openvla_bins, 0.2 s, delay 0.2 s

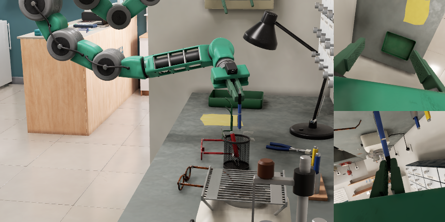R 218 -32 1552, 18 67 -72, 98 -12 14, 8. L 311 -449 2257, 22 97 -6, -95 23 19, 104. Camera 608, -1 -96 -27

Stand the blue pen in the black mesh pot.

129 147 133 128 128 128 0 128 128 128 128 128 128 255
